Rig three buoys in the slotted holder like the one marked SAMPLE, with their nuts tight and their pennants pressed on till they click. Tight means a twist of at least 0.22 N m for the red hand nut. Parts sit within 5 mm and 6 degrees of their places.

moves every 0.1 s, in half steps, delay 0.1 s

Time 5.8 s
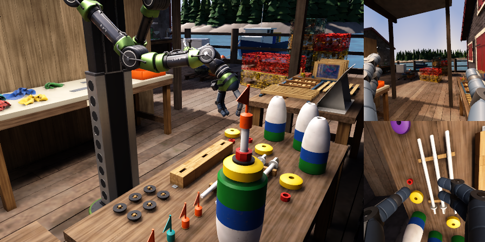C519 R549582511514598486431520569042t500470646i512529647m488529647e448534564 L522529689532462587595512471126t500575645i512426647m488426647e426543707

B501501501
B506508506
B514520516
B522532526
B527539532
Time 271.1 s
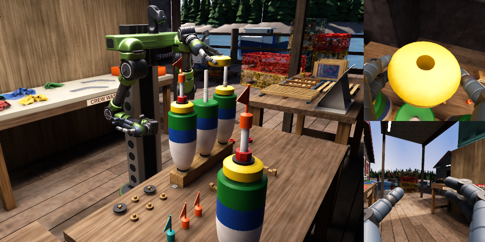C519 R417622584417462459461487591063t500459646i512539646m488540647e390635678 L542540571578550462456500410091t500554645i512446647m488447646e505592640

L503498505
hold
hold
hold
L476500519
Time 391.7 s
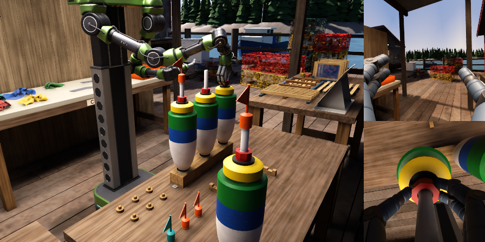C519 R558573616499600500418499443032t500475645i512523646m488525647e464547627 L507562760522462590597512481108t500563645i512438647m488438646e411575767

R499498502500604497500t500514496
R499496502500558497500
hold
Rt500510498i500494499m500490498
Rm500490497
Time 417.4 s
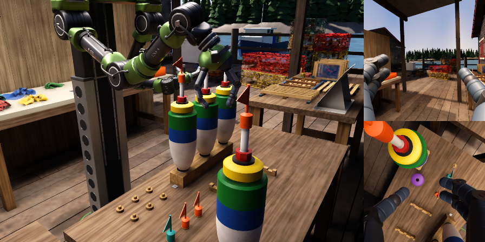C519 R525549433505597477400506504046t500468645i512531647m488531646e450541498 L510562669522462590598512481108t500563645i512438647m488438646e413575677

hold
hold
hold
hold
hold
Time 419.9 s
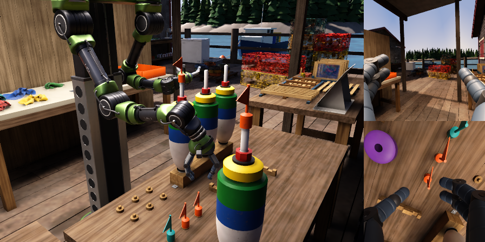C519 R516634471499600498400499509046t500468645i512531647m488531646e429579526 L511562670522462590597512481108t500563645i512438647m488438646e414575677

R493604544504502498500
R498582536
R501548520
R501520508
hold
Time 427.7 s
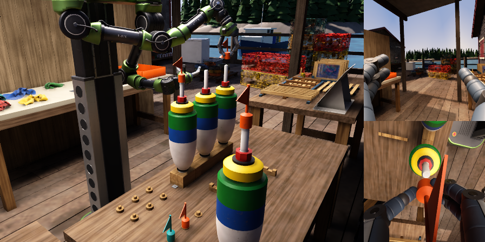C519 R560538618500600500407500536018t500483645i512517646m488518646e473520593 L511562670522462590597512481108t500563645i512438647m488438646e414575677

hold
R492516493499504504500
R488532487498506506500
R488538487498506506500
R492530491
R495524496
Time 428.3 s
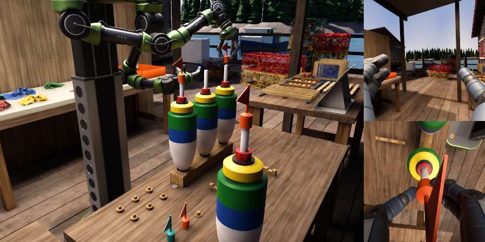C519 R559544616497600499408498539018t500483645i512517646m488518646e472523592 L511562670522462590597512481108t500563645i512438647m488438646e414575677

R496520499
R497518500
R497520500
R497530500
R496540499
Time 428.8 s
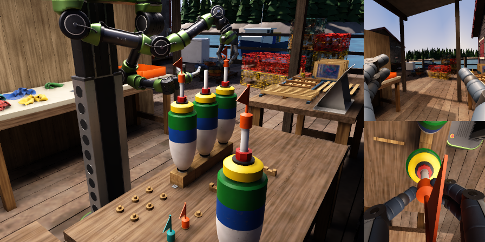C519 R559549616497600499408497539018t500483645i512517646m488518646e471526592 L511562670522462590597512481108t500563645i512438647m488438646e414575677

R496540499
R496534499
R496532499t500522490i500480492m500481492
Rt500527486i500479491
Rt500530484i500477491m500479492
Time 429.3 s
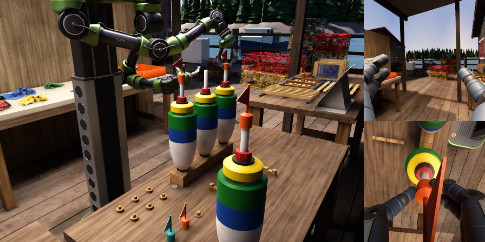C519 R558552616498600499408499539018t500482644i512516645m488517644e471529592 L510562670522462590598512481108t500563645i512438647m488438646e414575677

hold
hold
R496530499
R496532499
R498536499
R498538499
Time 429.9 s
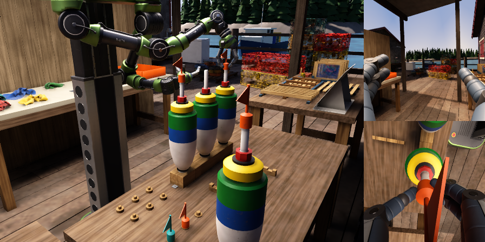C519 R559552616498600499408499539017t500483644i512517645m488518644e471529592 L510562670522462590598512481108t500563645i512438647m488438646e414575677

R497540497
R496540499
hold
hold
R496530499
hold
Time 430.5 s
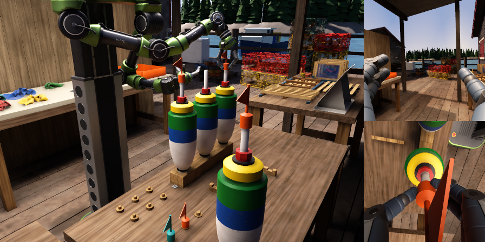C519 R559554616498600499408498539017t500483643i512517646m488518645e470530592 L510562670522462590598512481108t500563645i512438647m488438646e414575677

hold
R497524497
R497518497
R497510497
R497504497
R496500499
R496494499
hold
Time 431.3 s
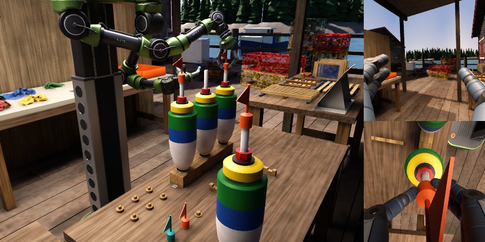C519 R559554616497600499408497539018t500484644i512518646m488519645e471529592 L511562670522462590597512481108t500563645i512438647m488438646e414575677

hold
Rt500523489i500479491m500481493
Rt500520492i500482493m500484495
R497494500
hold
R497494497t500522490i500481492m500483494
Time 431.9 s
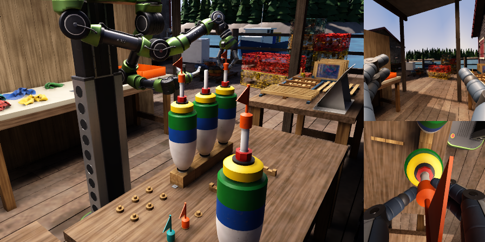C519 R559553616497600499408497539018t500483644i512518646m488519646e471529592 L511562670522462590597512481108t500563645i512438647m488438646e414575677

Rt500525488i500478491m500480492
R496494499t500528486i500476490m500478491
Rt500529485i500475489m500477491
hold
Rt500515494i500487495m500488496
R496496499500498500500t500499500i500499500m500499500
R497498497t500498500i500501500m500501500
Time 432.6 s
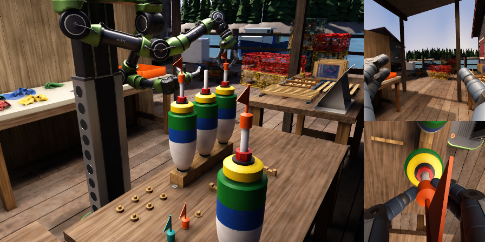C519 R559553616497600499408497539019t500483645i512518647m488519646e471529592 L511562670522462590597512481108t500563645i512438647m488438646e414575677

R497498497500500500500t500498500i500503500m500503500
R496480499t500497500i500504500m500504500
R496448499t500494500i500507500m500506500
R497416500t500493500m500506500
R496400499m500503500
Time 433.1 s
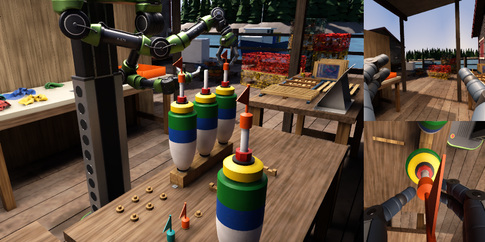C519 R559546616497600499408497539032t500476645i512525647m488525646e472524592 L511562670522462590597512481108t500563645i512438647m488438646e414575677

R496394499
R495394496
R498408469503504505500t500494501i500505500m500504501
R500438421509508513500
R502470375516512519500m500504500
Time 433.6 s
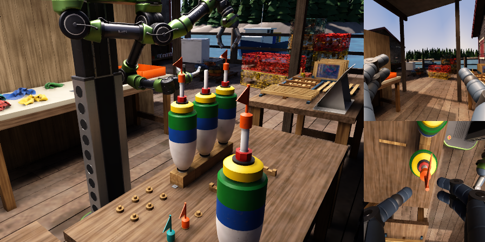C519 R559525611493600501409493541043t500470645i512530647m488529647e476509590 L511562670522462590597512481108t500563645i512438647m488438646e414575677

R503494347519514524500
R501506337519516524500
R499516336519516524500
R494524339519516521500
R493528340520516520500
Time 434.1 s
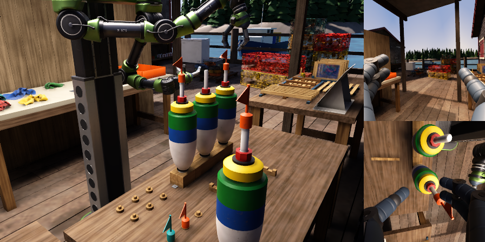C519 R560526575476596517418471549046t500468646i512531647m488531647e482508566 L511562670522462590597512481108t500563645i512438647m488438646e414575677

R487532341518516519500
R485534339518516516500
R481538341518516513500
R477540343518516510500
R470544345516518509500
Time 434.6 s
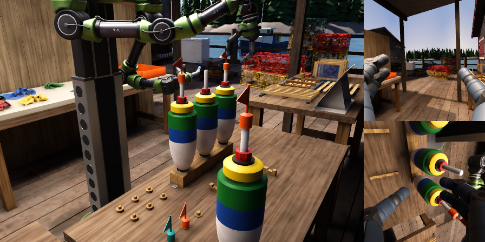C519 R557534540468588535429454553047t500468646i512531647m488531647e481506542 L511562670522462590597512481108t500563645i512438647m488438646e414575677

R466550346515518507500
R461560353515518505500
R457570360511518502500
R454584370508518499500
R450596380503518500500
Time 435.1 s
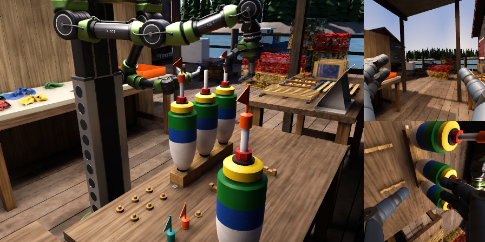C519 R549549507471583548439445557047t500468646i512531647m488531647e476510521 L511562670522462590597512481108t500563645i512438647m488438646e414575677

R448610395498516499500
R447620412491516498500
R446630424486516498500
R444634436481516497500
R445638442479514497500
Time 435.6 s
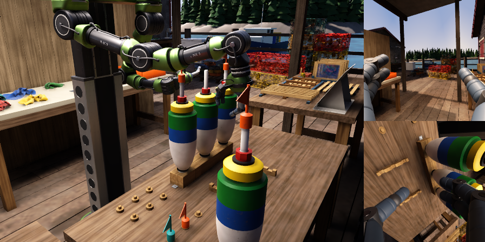C519 R538577486478586546446450568047t500468646i512531647m488531647e466533513 L511562670522462590597512481108t500563645i512438647m488438646e414575677

R442640447476514495500
R440640450476514495500
R437640456473514495500
R434638457471514494500
R432638460471514494500
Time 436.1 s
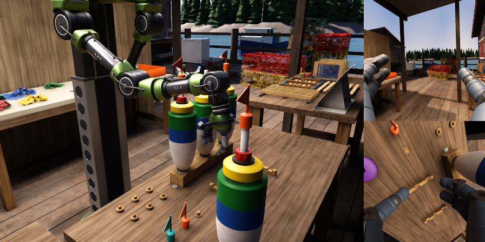C519 R525609474486594531453467582047t500468646i512531647m488531647e451558517 L511562670522462590597512481108t500563645i512438647m488438646e414575677

R431638461471514491500
R428638464471512491500
R427634466472512489500
R430626468472510489500
R436610473475510489500
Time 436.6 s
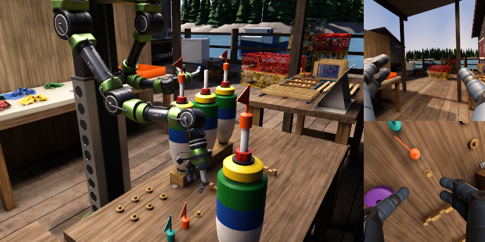C519 R510640465495599511460488591047t500468646i512531647m488531647e434576524 L511562670522462590597512481108t500563645i512438647m488438646e414575677

R445590479478506492500
R462560486485504493500
R480530493
hold
R497500500
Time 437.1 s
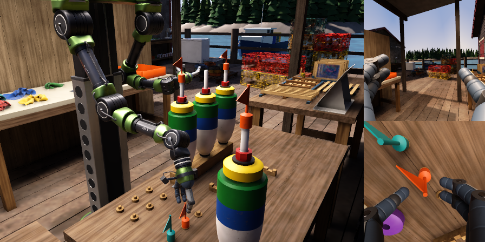C519 R502653462500600500462500593047t500468646i512531647m488531647e427581528 L511562670522462590597512481108t500563645i512438647m488438646e414575677

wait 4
R502500501
hold
hold
hold
R500526503
